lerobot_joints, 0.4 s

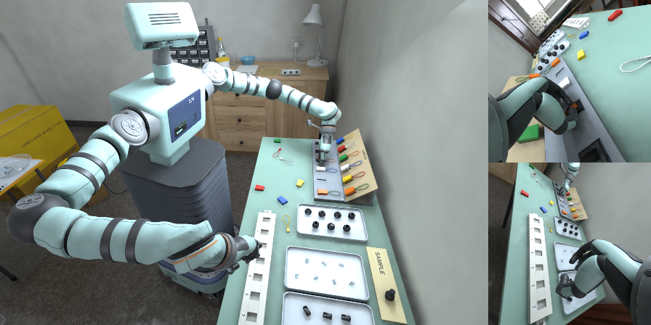R joints 53 90 -44 96 139 -69 -30, 502 -361 161, 1 0 -100, 50 87 1, 15, tips 14 20 91, 14 59 91, 5 36 62. L joints 55 56 -46 70 127 -77 -37, 560 265 18, -9 -4 -100, -33 95 -1, 0, tips 14 -29 90, 16 -46 92, 5 -37 59. Torso joints 205. Base. Camera 659 -618 688, -37 69 -62, 90 42 -6
{"right_j1.pos": 52.7, "right_j2.pos": 89.7, "right_j3.pos": -44.0, "right_j4.pos": 95.5, "right_j5.pos": 139.3, "right_j6.pos": -68.6, "right_j7.pos": -30.1, "right_grip.pos": 18, "right_thumb_x.pos": 13.9, "right_thumb_y.pos": 20.0, "right_thumb_z.pos": 90.9, "right_index_x.pos": 14.4, "right_index_y.pos": 58.5, "right_index_z.pos": 91.3, "right_middle_x.pos": 5.0, "right_middle_y.pos": 36.5, "right_middle_z.pos": 62.1, "left_j1.pos": 54.8, "left_j2.pos": 56.1, "left_j3.pos": -45.6, "left_j4.pos": 70.3, "left_j5.pos": 127.5, "left_j6.pos": -77.2, "left_j7.pos": -37.2, "left_grip.pos": 0, "left_thumb_x.pos": 14.3, "left_thumb_y.pos": -28.7, "left_thumb_z.pos": 90.2, "left_index_x.pos": 15.5, "left_index_y.pos": -46.3, "left_index_z.pos": 91.8, "left_middle_x.pos": 5.1, "left_middle_y.pos": -36.7, "left_middle_z.pos": 59.0, "t1.pos": 204.6, "forward.pos": 0.0, "left.pos": 0.0, "turn_left.pos": 0.0}

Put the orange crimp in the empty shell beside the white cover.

{"right_j1.pos": 52.7, "right_j2.pos": 89.7, "right_j3.pos": -44.1, "right_j4.pos": 95.5, "right_j5.pos": 139.3, "right_j6.pos": -68.6, "right_j7.pos": -30.1, "right_grip.pos": 19, "right_thumb_x.pos": 13.9, "right_thumb_y.pos": 19.4, "right_thumb_z.pos": 90.9, "right_index_x.pos": 14.3, "right_index_y.pos": 58.6, "right_index_z.pos": 91.3, "right_middle_x.pos": 5.0, "right_middle_y.pos": 36.5, "right_middle_z.pos": 62.2, "left_j1.pos": 54.8, "left_j2.pos": 56.1, "left_j3.pos": -45.6, "left_j4.pos": 70.3, "left_j5.pos": 127.4, "left_j6.pos": -77.1, "left_j7.pos": -37.2, "left_grip.pos": 5, "left_thumb_x.pos": 14.4, "left_thumb_y.pos": -25.6, "left_thumb_z.pos": 90.4, "left_index_x.pos": 15.5, "left_index_y.pos": -49.4, "left_index_z.pos": 92.0, "left_middle_x.pos": 5.0, "left_middle_y.pos": -36.7, "left_middle_z.pos": 58.9, "t1.pos": 204.6, "forward.pos": 0.0, "left.pos": 0.1, "turn_left.pos": 0.0}
